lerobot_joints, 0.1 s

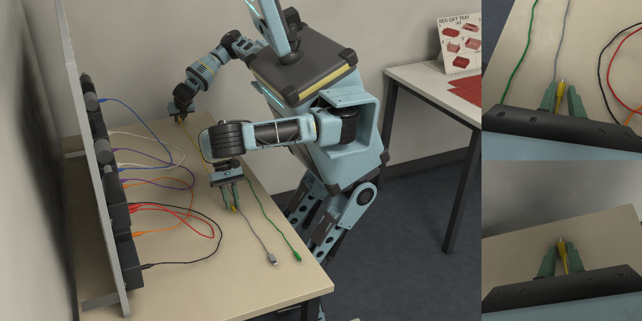R joints 123 91 -129 111 -135 78 -56, 338 -630 23, 1 -57 -82, -100 0 -2, 22. L joints 117 -3 -122 104 -85 92 16, 336 72 23, -1 57 -82, 100 1 0, 23. Torso joints 426. Base. Camera 743 1298 1007, -29 -80 -53, -93 36 -3
{"right_j1.pos": 123.0, "right_j2.pos": 91.4, "right_j3.pos": -128.7, "right_j4.pos": 110.7, "right_j5.pos": -135.1, "right_j6.pos": 78.3, "right_j7.pos": -55.9, "right_grip.pos": 20, "left_j1.pos": 116.9, "left_j2.pos": -2.8, "left_j3.pos": -121.8, "left_j4.pos": 104.0, "left_j5.pos": -85.4, "left_j6.pos": 91.8, "left_j7.pos": 15.6, "left_grip.pos": 21, "t1.pos": 425.8, "forward.pos": 0.0, "left.pos": 0.0, "turn_left.pos": 0.0}

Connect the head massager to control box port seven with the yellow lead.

{"right_j1.pos": 122.1, "right_j2.pos": 90.5, "right_j3.pos": -129.2, "right_j4.pos": 110.0, "right_j5.pos": -135.3, "right_j6.pos": 77.1, "right_j7.pos": -54.8, "right_grip.pos": 20, "left_j1.pos": 116.0, "left_j2.pos": -3.1, "left_j3.pos": -122.5, "left_j4.pos": 103.4, "left_j5.pos": -86.2, "left_j6.pos": 91.3, "left_j7.pos": 15.6, "left_grip.pos": 21, "t1.pos": 425.7, "forward.pos": -0.1, "left.pos": 0.0, "turn_left.pos": 0.0}
